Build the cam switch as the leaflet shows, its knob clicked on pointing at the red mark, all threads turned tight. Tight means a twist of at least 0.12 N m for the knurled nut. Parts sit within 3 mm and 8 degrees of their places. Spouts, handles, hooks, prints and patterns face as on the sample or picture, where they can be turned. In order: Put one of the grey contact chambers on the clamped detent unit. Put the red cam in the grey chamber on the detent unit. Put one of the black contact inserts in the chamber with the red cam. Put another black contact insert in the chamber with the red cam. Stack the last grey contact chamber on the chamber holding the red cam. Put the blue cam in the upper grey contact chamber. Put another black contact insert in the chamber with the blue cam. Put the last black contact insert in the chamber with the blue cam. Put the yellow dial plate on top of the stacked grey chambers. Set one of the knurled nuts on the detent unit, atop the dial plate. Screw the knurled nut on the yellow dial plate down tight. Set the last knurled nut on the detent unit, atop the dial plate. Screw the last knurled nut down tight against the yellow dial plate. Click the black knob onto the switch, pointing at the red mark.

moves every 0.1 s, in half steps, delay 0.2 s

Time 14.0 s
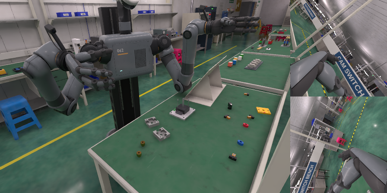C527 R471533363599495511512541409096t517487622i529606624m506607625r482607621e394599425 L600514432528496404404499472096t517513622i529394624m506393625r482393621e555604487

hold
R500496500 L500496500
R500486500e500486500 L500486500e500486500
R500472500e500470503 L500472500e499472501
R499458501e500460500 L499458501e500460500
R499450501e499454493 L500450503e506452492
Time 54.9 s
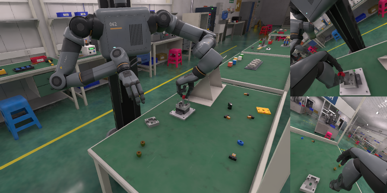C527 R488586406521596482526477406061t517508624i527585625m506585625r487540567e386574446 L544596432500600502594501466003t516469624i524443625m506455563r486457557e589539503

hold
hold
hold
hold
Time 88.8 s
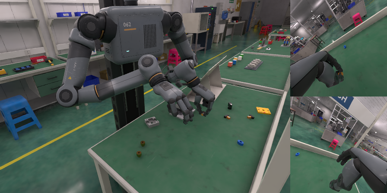C527 R527585369526595481541472413061t517508624i527585625m506585625r487540567e418574399 L562609409502600497413503549000t517465623i524444625m506455564r486457557e567574509

L496522501
L498508501500500500500
hold
hold
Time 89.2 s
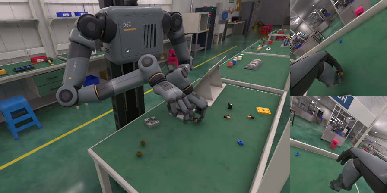C527 R527585369526595481541472413061t517508624i527585625m506585625r487540567e418574399 L556617409500600499410501545000t517465623i524444625m506455564r486457557e562577506

L503500500
L503504500
L501508502500498500500
L500508500
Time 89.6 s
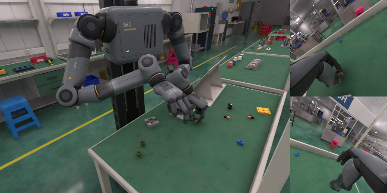C527 R527585369526595481541472413061t517508624i527585625m506585625r487540567e418574399 L557617409501600499410501544000t517465623i524444625m506455564r486457557e562577506

hold
L500500500
hold
hold
hold
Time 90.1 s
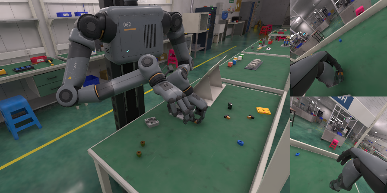C527 R527585369526595481541472413061t517508624i527585625m506585625r487540567e418574399 L557618409501600499410501544000t517465623i524444625m506455564r486457557e562577506

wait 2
L500498500t501494498i499505498
Lt501498499i500502499
Lt500501500i500499500
L500498500i500499500
Lt500502500i500498500
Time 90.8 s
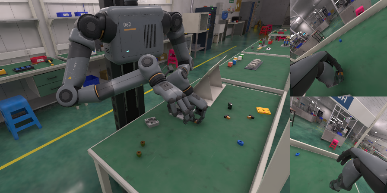C527 R527585369526595481541472413061t517508624i527585625m506585625r487540567e418574399 L557618409501600500410501544000t517465623i524443625m506455564r486457557e562577506

Lt500503500i500498500
Lt500505500i500495500m500500501r500500501
Lt500503500m500501505r500501505
Lt500502500m500502507
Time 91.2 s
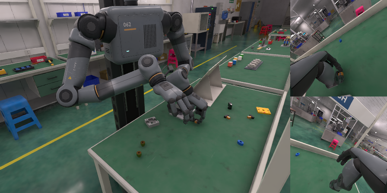C527 R527585369526595481541472413061t517508624i527585625m506585625r487540567e418574399 L557618409501600499410501544003t517468623i525441625m506455564r486457557e562577506

Lm500501508r500501505
Rt500498500i500503500m500495498 Li500499500m500500506r500501505
Rt500492501i501510501m500481490
Rt500484500i501516500m500463471 Lr500501504
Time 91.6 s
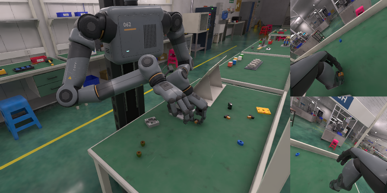C527 R527585369526595481541472413061t517508624i527585625m506585625r487540567e418574399 L557618409501600499410501544007t517471623i525437625m506457571r487458561e562577506

Rt500482498i501516498m500465457 Lm500500501
Ri501510498m500479462
hold
Rm500499492
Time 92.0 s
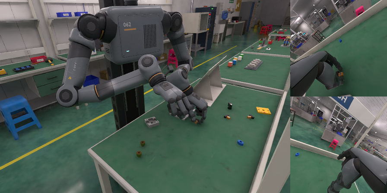C527 R527585369526595481541472413065t517496624i528598625m506556606r487540567e418574399 L557618409501600499410501544008t517471623i525436625m506456574r487459566e562577506

hold
hold
hold
hold
hold
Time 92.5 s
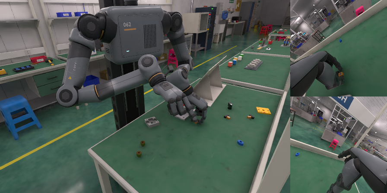C527 R527585369526595481541472413070t517488622i529605624m506544575r487540567e418574399 L557618409501600499410501544008t517471623i525436625m506456574r487459567e562577506

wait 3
Rt500510502i499492502 L503476500499502498500
Rt500515502i498486502 L510452500498506497500
Rt500517501i498485501 L533440500494516492500
R501502502t500512500i499490500 L556438501489526488500
R510508513503500500500t500510499i499491499 L570442503486530488500
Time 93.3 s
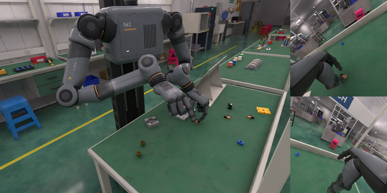C527 R527585369526595481541472413054t517498624i528595626m506544575r487540567e418574399 L559611409502600498412503547008t517471623i525436625m506457575r487459567e563577507

R518514527504500502500t500512500i499490500 L571446504485532486500e562432556
R526522541507502502500t500515500i499489500 L572448503489534486500e564422552
R532530549510502503500i499488500 L576452500496534488500e557418545
R534532552510502503500t500508500i499488500 L577454499500534487500e551414537
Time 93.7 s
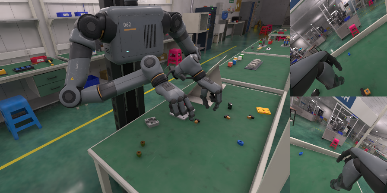C527 R529587372525595483541474413037t517510623i527584625m506544575r487540567e421575400 L572600409510599488424515563008t517471623i525436625m506456575r487459567e575566517

R535532553510502503500t500506500i499487500 L576458501502534486500e545410533
R535532553510502503500t500507500i499494500 L576460501502532486500e541406527
R535532553510500503500t500502500i499495500 L577460499503532488500
R535532553511500502500t500503500 L577464499503534488500
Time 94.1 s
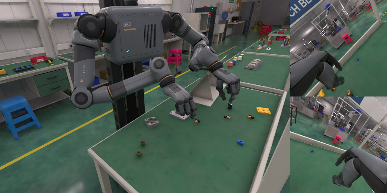C527 R537594385523597490540482410016t517523624i525567625m506544575r487540567e429579405 L591588409517597484448523582008t517471623i525436625m506456575r487459567e587546525

R536532551512502503500i499496499 L576470501502534486500
R536532551512502506500t500508498i499491497m500500498r500500499 L576486501502532486500
R534532552513500508500t500501500i500499500m500500499r500500501 L576504501500532487500
R532532546513500508500t500501500i500502500r500500501e539502518 L570514500502530489500
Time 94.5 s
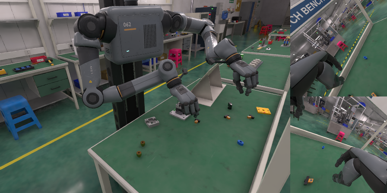C527 R545602397520598498539490408010t517527624i525563625m506544575r487540567e438582410 L608581409522596481473525593008t517471623i525436625m506456575r487459567e594525529

R526532538513500508500i500505501m500500501r500500501e534500515 L563516500503526490500
R515530524e518502511 L550512500501520492500
R506528511504500502500e505502506 L533508500500516493500
L516504501
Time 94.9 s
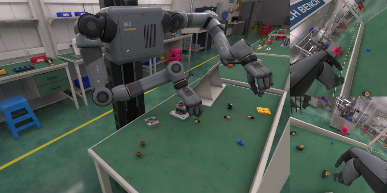C527 R551609407514599507539501408008t517529623i525564625m506544575r487540567e447583415 L623584409525594478495524597008t517471623i525436625m506456575r487459567e597514526

R500504500
hold
hold
R507514500500492500500
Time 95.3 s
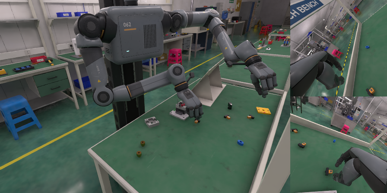C527 R552612408514599508539502408008t517529623i525564625m506544575r487540567e447583416 L626584409527593476501524597008t517471623i525436625m506456575r487459567e598512524

R514530499500484500500
R512534499500486500500
R506530501
R500520500
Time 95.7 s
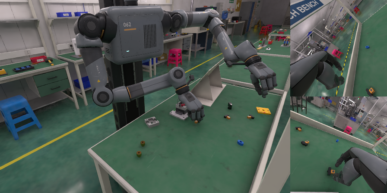C527 R554616407513599509545502411009t517529623i525564625m506544575r487540567e447583415 L626584409527593476501524597008t517471623i525436625m506456575r487459567e598512525

R498510501
R500506500
hold
hold
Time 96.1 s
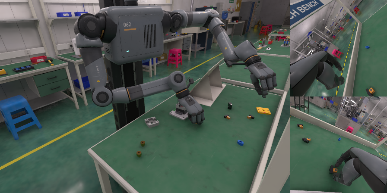C527 R554620408513599509547502412008t516529623i525564625m506544575r487540567e447583414 L626584409527593476501524597008t517471623i525436625m506456575r487459567e598512525

Rt501505500i500496500
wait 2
Rt500505500i499496500
R499504498t500505500i500496500
Rt500505500i500496500
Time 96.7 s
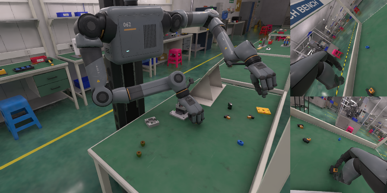C527 R554619408513599509547502412004t517531624i525561625m506544575r487540567e447583414 L626584409527593476501524597008t517471623i525436625m506456575r487459567e598512525

R499504498t500506500i500495500
Rt500504499i500498499r500500499
Rt501508497i500494497m500500498r500500497
Rt501509497i500493497m500500497
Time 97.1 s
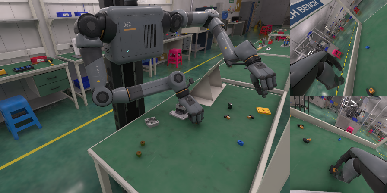C527 R554619408513599509547502412001t517534624i524558625m506544575r487540567e447583415 L626584409527593476501524597008t517471623i525436625m506456575r487459567e598512525

Rt501510497i499492497r500500497
Rm500500497r500500497
Rm500500497r500500497
Rt501508498m500500497r500500497
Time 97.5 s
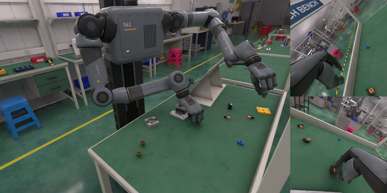C527 R554619408513599509547502412000t516535624i524557625m506544572r487540564e447583415 L626584409527593476501524597008t517471623i525436625m506456575r487459567e598512525

hold
Rm500500497r500500497e501492474
R500504500e506480438
Re512470416
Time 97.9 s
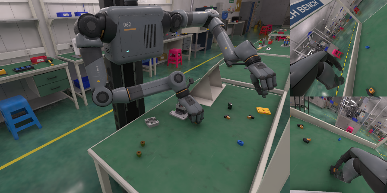C527 R554619408513599509547502412000t516535624i524557625m506544569r487540561e447583415 L626584409527593476501524597008t517471623i525436625m506456575r487459567e598512525

R497504500t502508498m500500497r500501498e518462414
Re520456417
Re525450421
Rm500501499r500502499e532444426
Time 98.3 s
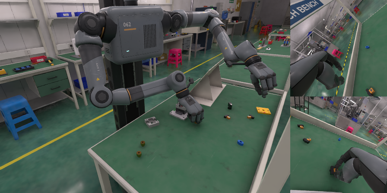C527 R554619408514599509546502411000t516536624i524557625m506544566r487541558e449577399 L626584409527593476501524597008t517471623i525436625m506456575r487459567e598512525

R498506501e535440433
Re539436438
R497506500e542430446
R497506500e545428453
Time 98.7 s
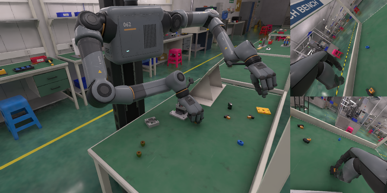C527 R554619408514599509546501411000t516536624i524557625m506545564r486543557e456565383 L626584409527593476501524597008t517471623i525436625m506456575r487459567e598512525

Re548424461
Re551422469
R496508501t503507498e553420477
Re555420486
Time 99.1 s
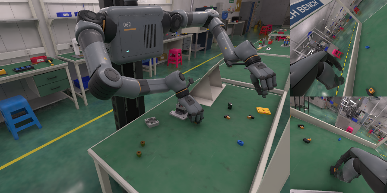C527 R554619408514599509546501411000t516537623i524558625m506545564r486543556e465549373 L626584409527593476501524597008t517471623i525436625m506456575r487459567e598512525

Re558418497
R497508500500500503500e559418505
R496506501e559422515
R492490503e538436511
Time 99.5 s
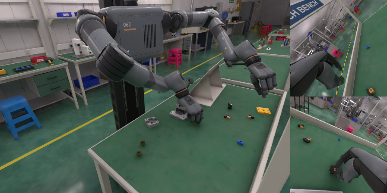C527 R554619408515599509546501411000t516537623i524558625m506545564r486543556e477531369 L626584409527593476501524597008t517471623i525436625m506456575r487459567e598512525

R488466507e512452499
R472442526501502502500t502504499i499493498
R452432546501504502500t502503499i499495498m500499502r500499502
R445432557i499494498m500499503r500499503e496474495
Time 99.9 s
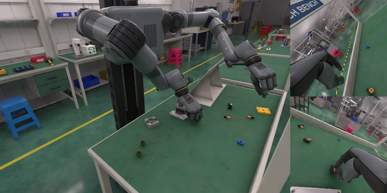C527 R553616408514599509546502411000t517536623i524558625m506545564r486543556e485517371 L626585409526593476501524597008t517471623i525436625m506456575r487459567e598512525

R443434558500504500500t502505499e502472499
R449456551t502507498i500494498e514478509
R459486541500502500500t501508498i499493498e517496512
R475516527i499492498m500500499r500500499e509526508
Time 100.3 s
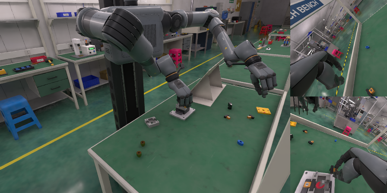C527 R542601420514599509544502410000t517535624i524557625m506544567r487542559e484511369 L626584409526593476501524597008t517471623i525436625m506456575r487459567e598512525

R490534510t501506498i499494498e496546501
R498526501501500502500t502505499i500495498r500499500e493538500
R500510500m500500501r500499501
Rt502505499m500500502r500499502
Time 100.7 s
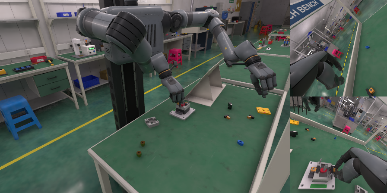C527 R536603426514599509543502410000t516535624i524557625m506544566r487542559e485515371 L626584409526593476501524597008t517471623i525436625m506456575r487459567e598512525

hold
hold
R503502498502496499500
R509504496500490497500e488504491
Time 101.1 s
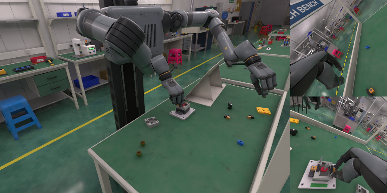C527 R536604426513599510543503410000t517535624i524557625m506544568r487541560e485517370 L626584409526593476501524597008t517471623i525436625m506456575r487459567e598512525

R508504497500490497500e489512496
hold
hold
hold
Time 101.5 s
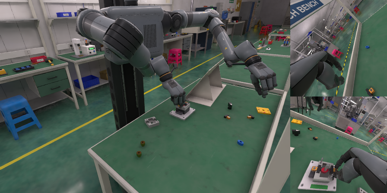C527 R537605425514598511548503412000t517535624i524557625m506544568r487541560e483518369 L626584409527593476501524597008t517471623i525436625m506456575r487459567e598512525

R500502497e493510498
R500504497500500497500e488516494
R500504497e485520494
R500506497e488520497
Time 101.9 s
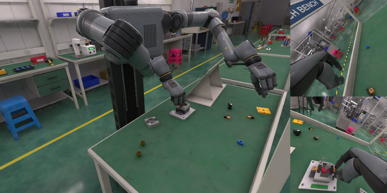C527 R538605425514598511548503412000t517535624i524557625m506544568r487541560e482519369 L626584409526593476501524597008t517471623i525436625m506456575r487459567e598512525

R499506498e493510498
R500506500e498508501
hold
hold
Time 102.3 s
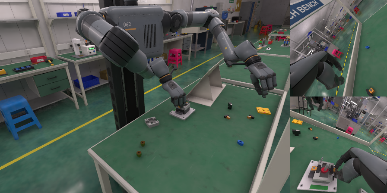C527 R537606424515598511548502412000t517535624i524557625m506544568r487541560e480522368 L626584409526593476501524597008t517471623i525436625m506456575r487459567e598512525

hold
R500502500
R500508500
R500512500e496514501
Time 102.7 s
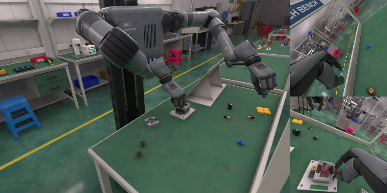C527 R538607424515598511548502412000t517535624i524557625m506544568r487541560e480523368 L626584409527593476501524597008t517471623i525436625m506456575r487459567e598512525

R498512501e494514499
R498510501e496514501
R500508500e496512501
hold
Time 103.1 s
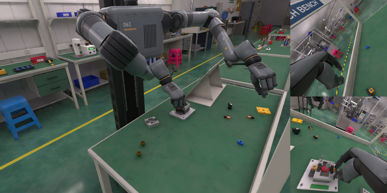C527 R538609424515598511548502412000t517535624i524557625m506544568r487541560e479525368 L626584409527593476501524597008t517471623i525436625m506456575r487459567e598512525

Rm500500501
Rt501507498i499494498
Ri500495498m500500499
Rt501503499i500498499m500500499
R500502500t500499500i500501500
R500500500i500501500
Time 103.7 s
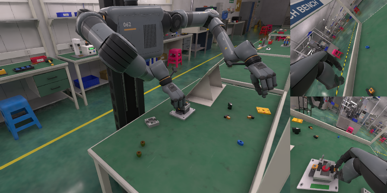C527 R538609425516598511548502412000t517535624i524557624m506544569r487541560e479527368 L626584409527593476501524597008t517471623i525436625m506456575r487459567e598512525

Rt500498500i500502500
Rt500497500i500502500
Rt500496500i500503500
Rt501496500i500502500
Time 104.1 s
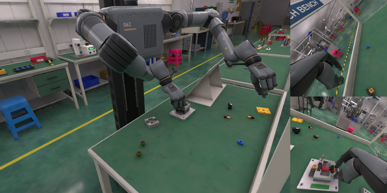C527 R538609425515598511548502412001t516534624i525558624m506544568r487541560e479527368 L626584409526593476501524597008t517471623i525436625m506456575r487459567e598512525

Ri500501500
hold
R500498500t501498500
R494472495
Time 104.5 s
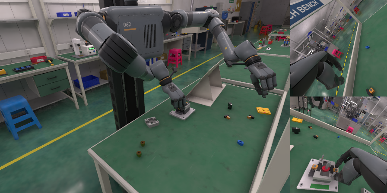C527 R538609424515598511548502412005t516530624i525561624m506544568r487541560e479527368 L626584409527593476501524597008t517471623i525436625m506456575r487459567e598512525

R488436487e482458479
R488420487m500500502r500500501e480448477
R491424492t500501500i500501500m500500504r500499503e482458483
R496450495t500502500m500500505r500499505e487476490
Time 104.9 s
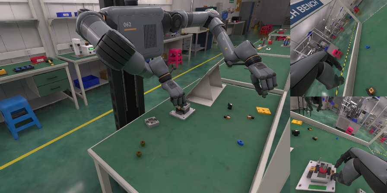C527 R536603423516598511548502412007t517529624i525561624m506544568r487541560e477522366 L626584409526593476501524597008t517471623i525436625m506456575r487459567e598512525

R499482498m500500505e498486497
Rr500500503e499498498
hold
Rm500500501
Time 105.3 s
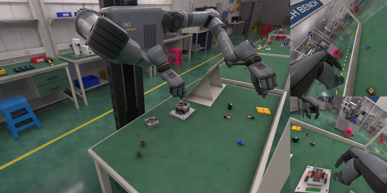C527 R535591422516598511548502412007t517530624i525562624m506544572r487540564e474516364 L626584409526593476501524597008t517471623i525436625m506456575r487459567e598512525

Rr500500501
Rt499498500i500504501m500500502
Rt499487502i501516503m500502515
Rt499472502i503532502m500516536
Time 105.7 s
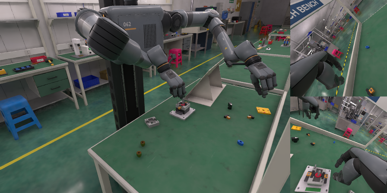C527 R535592422515598511548502412006t517530624i525562624m506544575r487540566e474516364 L626584409526593476501524597008t517471623i525436625m506456575r487459567e598512525

Rt500464499i503536499m500547546
Rt501468496m500559534
Ri502515496m500544514
Rm500524501
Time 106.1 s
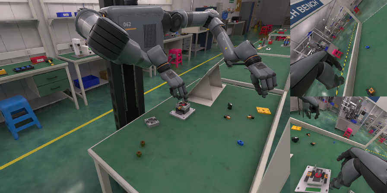C527 R535592422515598511548502412066t516501625i528596626m506570619r487540567e474516364 L626584409526593476501524597008t517471623i525436625m506456575r487459567e598512525

Rm500509499
hold
hold
hold
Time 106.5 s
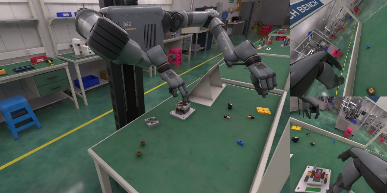C527 R535592422515598511548502412096t517487622i529603624m506606624r487540567e474516364 L626584409526593476501524597008t517471623i525436625m506456575r487459567e598512525

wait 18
Re494514499
R500498500e483536498
Re478544497
Re484530499
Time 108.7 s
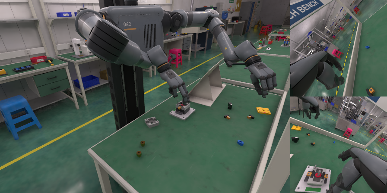C527 R535592422515598511548502412096t517487622i529604624m506606624r487540567e473517364 L626584409527593476501524597008t517471623i525436625m506456575r487459567e598512525

hold
hold
hold
hold
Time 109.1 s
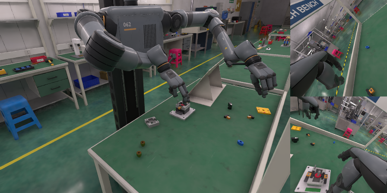C527 R535591422515598511548502412096t517487622i529604624m506606624r487540567e470524363 L626584409526593476501524597008t517471623i525436625m506456575r487459567e598512525

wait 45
R501500502501498502500
R504498502504496502500e489512498
R505494504508496501500e478522497
R509492506514494502500e469528496
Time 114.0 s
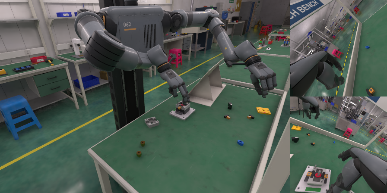C527 R535592422515598512548503412096t517487622i529605624m506606624r487540567e470524363 L626584409526593476501524597008t517471623i525436625m506456575r487459567e598512525

R512490503517492502500e462532496
R514488499518490501500e453540498
R514484492520490500500e444544499
R515480484520488497500e434548502
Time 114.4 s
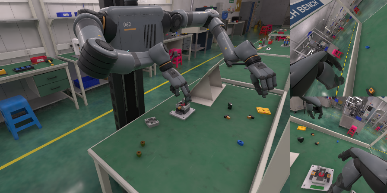C527 R537590423512597521552512415096t517487622i529605624m506606624r487540567e464529362 L626584409526593476501524597008t517471623i525436625m506456575r487459567e598512525

R514478469520486493500e423550508
R509480456518486491500e414550512
R501482439515486486500e407548520
R494486422510488483500e398544527
